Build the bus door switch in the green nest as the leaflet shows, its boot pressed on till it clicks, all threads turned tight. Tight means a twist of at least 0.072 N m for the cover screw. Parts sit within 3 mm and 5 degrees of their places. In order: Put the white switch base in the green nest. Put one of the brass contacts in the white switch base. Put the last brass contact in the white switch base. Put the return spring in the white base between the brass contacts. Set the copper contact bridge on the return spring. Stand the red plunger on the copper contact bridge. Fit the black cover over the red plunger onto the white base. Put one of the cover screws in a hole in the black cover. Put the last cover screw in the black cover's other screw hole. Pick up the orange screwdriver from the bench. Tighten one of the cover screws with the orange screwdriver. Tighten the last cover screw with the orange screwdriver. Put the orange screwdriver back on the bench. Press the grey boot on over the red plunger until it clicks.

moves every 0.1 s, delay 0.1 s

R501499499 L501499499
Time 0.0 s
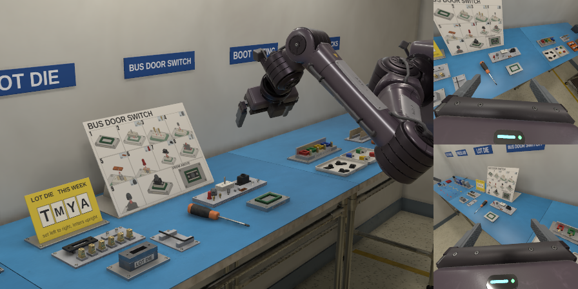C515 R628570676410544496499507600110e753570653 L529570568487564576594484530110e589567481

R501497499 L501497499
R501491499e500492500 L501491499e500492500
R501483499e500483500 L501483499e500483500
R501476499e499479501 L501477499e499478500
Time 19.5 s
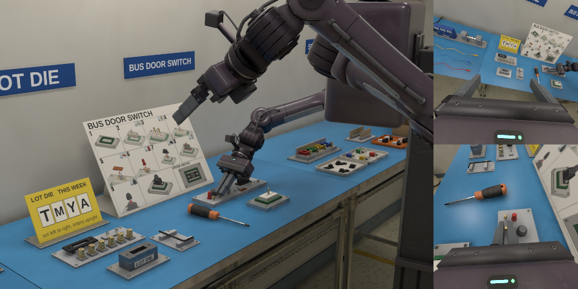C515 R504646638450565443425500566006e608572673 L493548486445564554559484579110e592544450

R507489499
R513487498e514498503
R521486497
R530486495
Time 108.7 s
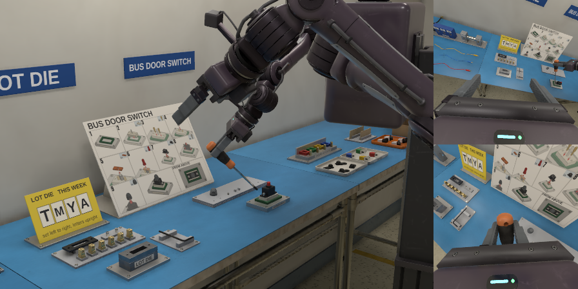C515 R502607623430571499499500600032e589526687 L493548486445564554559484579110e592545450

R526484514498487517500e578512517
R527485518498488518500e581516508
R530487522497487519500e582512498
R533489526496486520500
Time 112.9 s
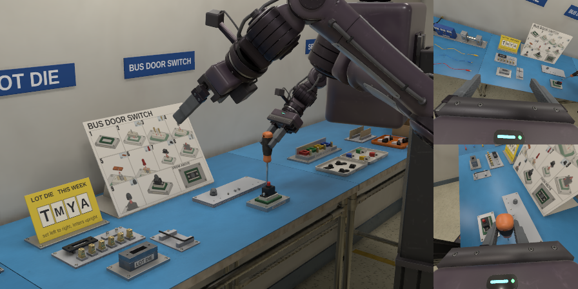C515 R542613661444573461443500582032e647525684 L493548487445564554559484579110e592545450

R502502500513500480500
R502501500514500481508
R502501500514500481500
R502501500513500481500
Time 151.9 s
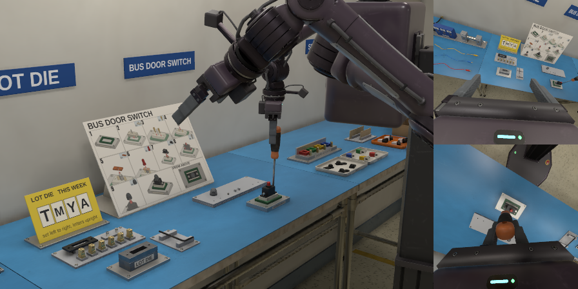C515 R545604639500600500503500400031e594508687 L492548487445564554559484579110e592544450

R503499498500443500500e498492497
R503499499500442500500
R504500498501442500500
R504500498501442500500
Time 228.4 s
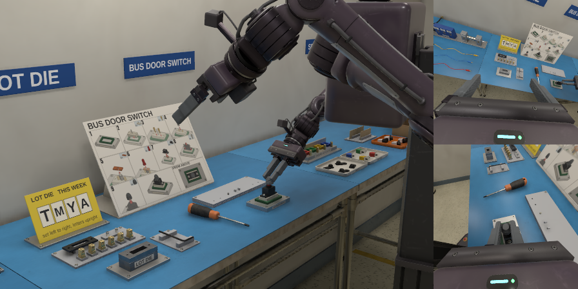C515 R542632633441564451436500577019e632532688 L493548487445564554559484579110e592545450

R501496500
hold
hold
hold
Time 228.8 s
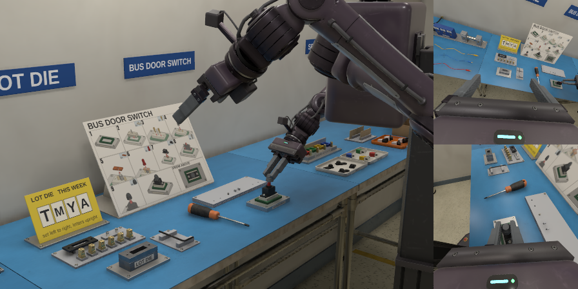C515 R542630634441564451436500577019e633532688 L493548487445564554559484579110e592544450

hold
R500501500497500504500
R499503500494500508500
R500505501493500509500
R501505501493500508500
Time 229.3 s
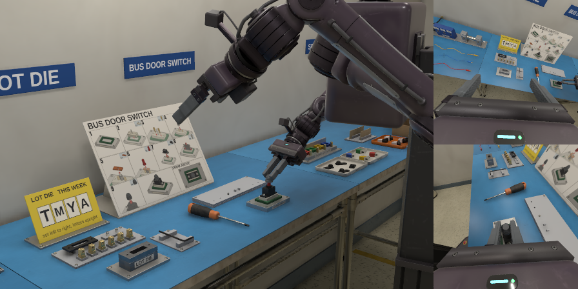C515 R541631634437557448436500577019e632534688 L493548486445564554559484579110e592544450

R502504500495500505500
R502503500
R502502500
R503502501
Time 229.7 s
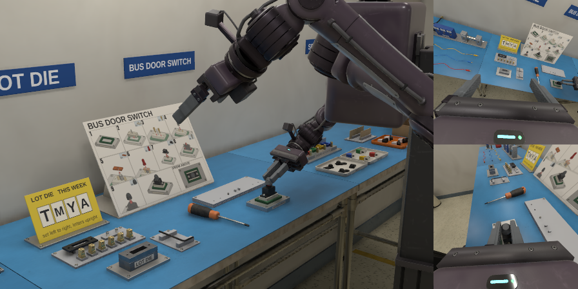C515 R542633634433550444436500577019e630536688 L493548487445564554559484579110e592544450

R503502501
R502502501
R501502500
hold
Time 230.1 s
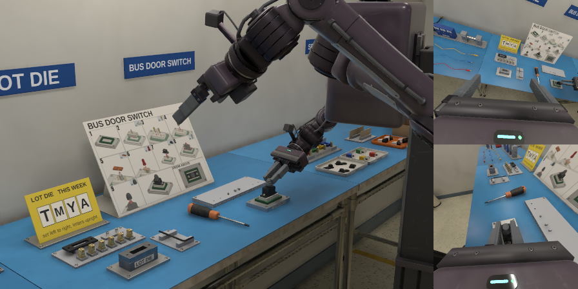C515 R542634634433550444436500577019e630536688 L493548486445564554559484579110e592544450

hold
R500502499
R499502498
R498502498501500499500
R498502498503500497500
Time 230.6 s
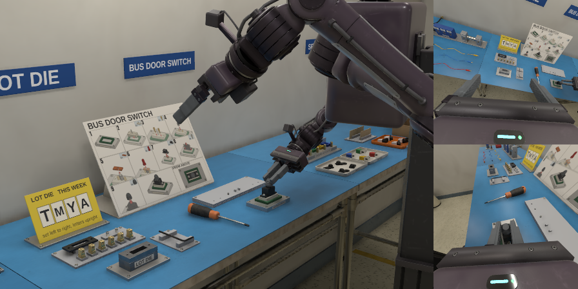C515 R542634634434550445436500577019e630537688 L493548487445564554559484579110e592545450

R499501498505500495500
R500501499506500494500
R500501499505500494500
R501501500505500494500
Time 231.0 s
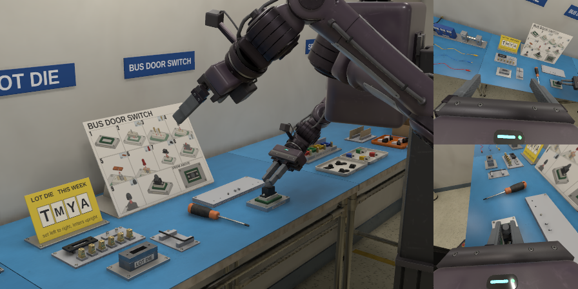C515 R541635634438560449436500577019e630535689 L493548486445564554559484579110e592545450

R502501500504500495500
hold
hold
R501501500
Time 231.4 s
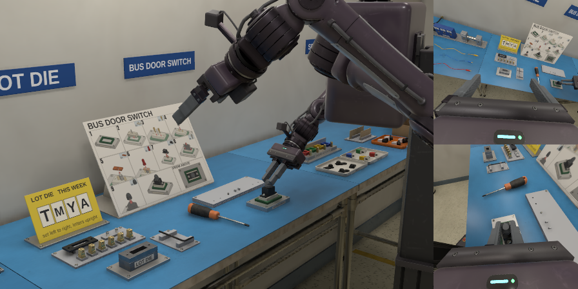C515 R541635634441564451436500577019e630534689 L493548486445564554559484579110e592545450

R501503500
R501504500
R502505500
R502505500501500499500
hold
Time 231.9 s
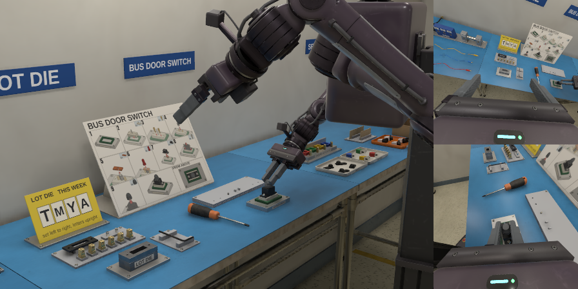C515 R541635633440563451436500577019e629535689 L493548486445564554559484579110e592544450

hold
R502506500
R502507500
R502509500
R502510500
hold
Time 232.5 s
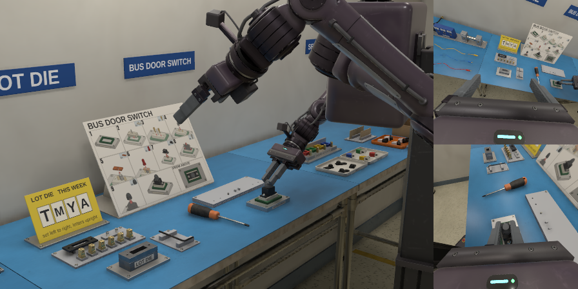C515 R541635633440563451436499577019e629535689 L493547486445564554559484579110e592544450

hold
R502510500
R502511500
R502513500
R502514500
hold
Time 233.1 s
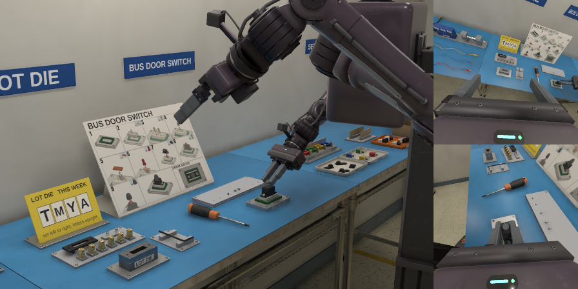C515 R541635633439562450436499577019e629535689 L493547486445564554559484579110e592544450

hold
R502515500
R502516500
R502517500
R502518500
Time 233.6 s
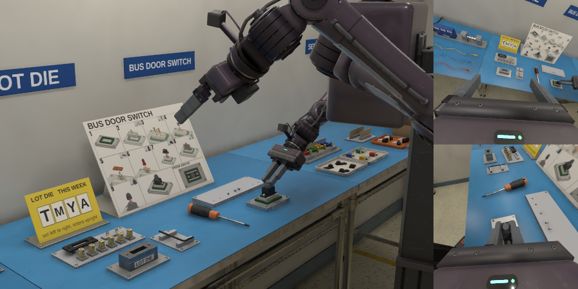C515 R541635633439562450436499577019e629535689 L493547486445564554559484579110e592545450

hold
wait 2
R502519500
R502520500
R502521500
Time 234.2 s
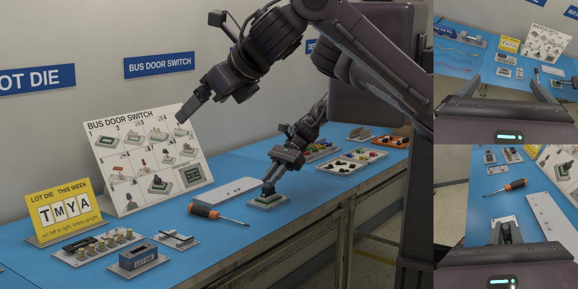C515 R541635633439561450436499577019e629536689 L494547486445564554559484579110e592545450

R502522500
hold
hold
R502516500
R502510500
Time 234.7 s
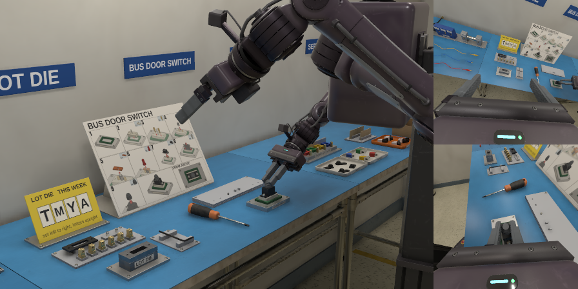C515 R541635633439561450436499577019e629536689 L494547486445564554559484579110e592545450

R502505500
R502502500
R502501500
hold
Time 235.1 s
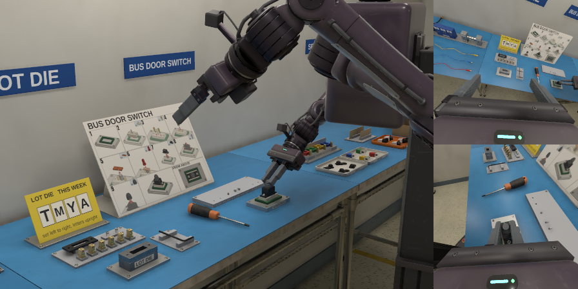C515 R541635633441563451436500577019e629535689 L492548486445564554559484579110e592545450

R502501500
hold
hold
R501499500
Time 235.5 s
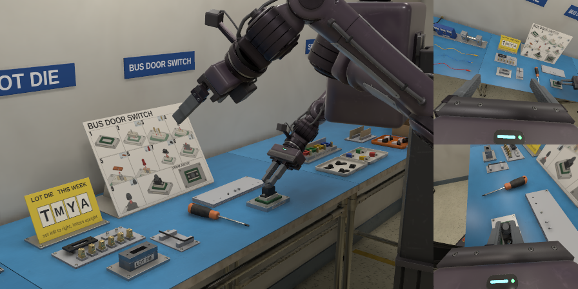C515 R541635633441564451436500577019e629535689 L493547486445564554559484579110e592544450

R501498500
R501498500
hold
hold
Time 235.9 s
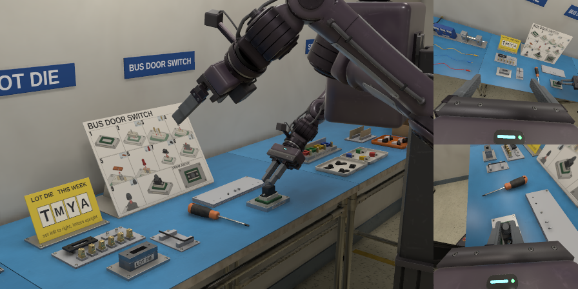C515 R541635633441564451436500577019e630535689 L493547486445564554559484579110e592544450

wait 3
R502501500
R502502500
R502502500500500500511
hold
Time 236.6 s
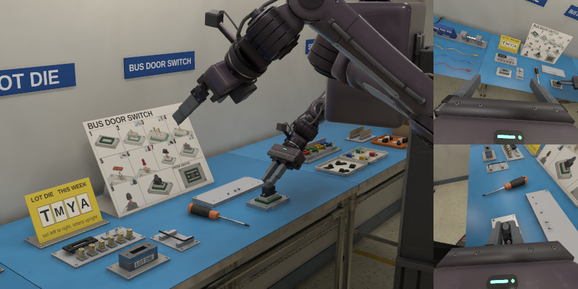C515 R541635633441564451436500577019e629535689 L493547486445564554559484579110e592544450

hold
hold
hold
hold
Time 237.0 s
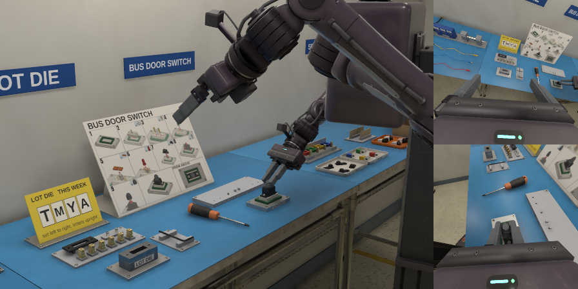C515 R541636633441564451436500577030e629535689 L493548486445564554559484579110e592545450

R500499500
hold
hold
hold
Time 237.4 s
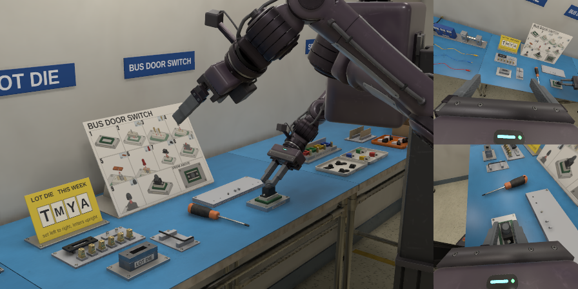C515 R541635633441564451436500577030e629535689 L493548487445564554559484579110e592544450

R501497500
R501494500
R501488501
R503483503500501500510
R507480509501502498500
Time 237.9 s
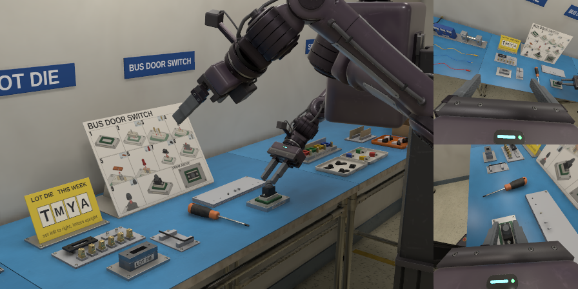C515 R541632634441564451436500577030e633533688 L493548487445564554559484579110e592545450

R511480516502503497500
R512482519503504497500
R512484518502504497500
R510488515502503498500
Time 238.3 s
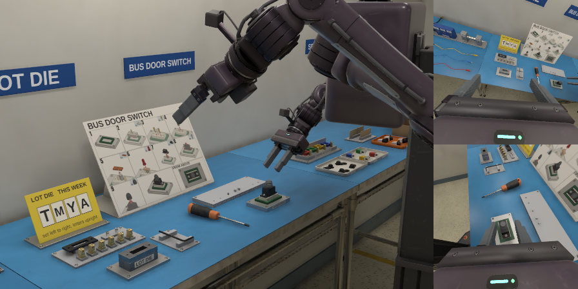C515 R546624641441568456440500580040e644527685 L493547486445564554559484579110e592545450

R507492512501502498500
R505495507
R503496505501501499500
R502497503
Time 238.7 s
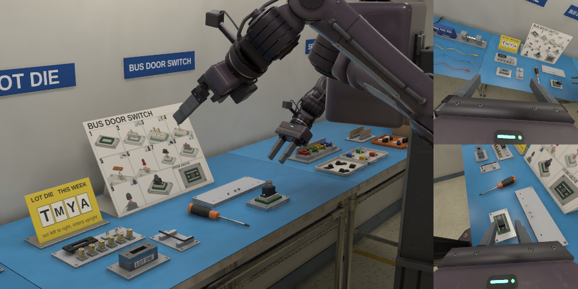C515 R548620645442570459443501582040e649525683 L493548487445564554559484579110e592545450

R501498502
hold
R501500500
hold
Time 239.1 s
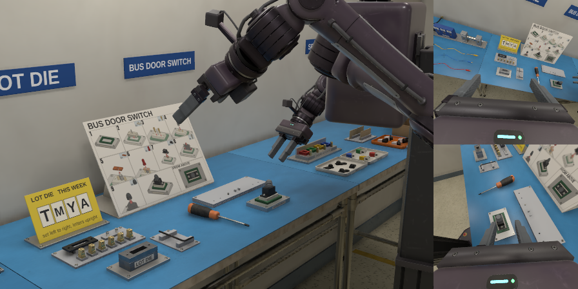C515 R548620646442571460443500582040e649525683 L493548487445564554559484579110e592544450

hold
hold
hold
hold
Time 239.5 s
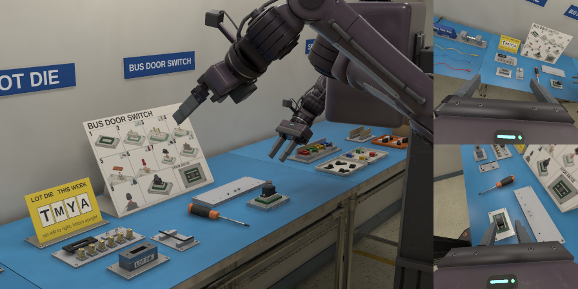C515 R548620646442571460443500582040e649525683 L493548487445564554559484579110e592544450

hold
hold
hold
hold
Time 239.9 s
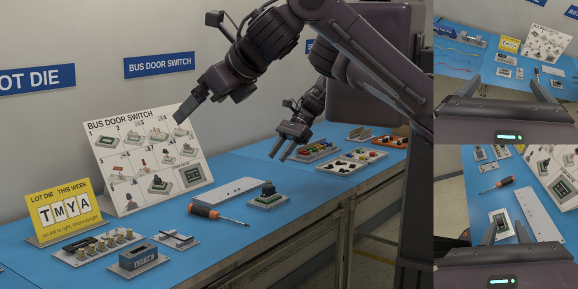C515 R548620646442571460443500582040e649525683 L493548487445564554559484579110e592544450

done
